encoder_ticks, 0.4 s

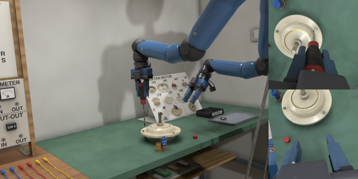R joints 22 -3 98 42 -89 -81, 469 -214 166, 33 58 -74, 87 -50 0, 50. L joints -21 36 65 0 -101 107, 608 17 232, 0 0 -100, 100 -7 0, 30. Torso joints 838. Base. Camera -78 1168 438, 53 -84 -14, -85 -53 -6
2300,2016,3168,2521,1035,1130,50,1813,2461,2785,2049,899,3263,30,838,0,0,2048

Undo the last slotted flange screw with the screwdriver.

2300,2016,3168,2521,1035,1130,50,1791,2400,2910,2049,835,2703,0,838,0,0,2048
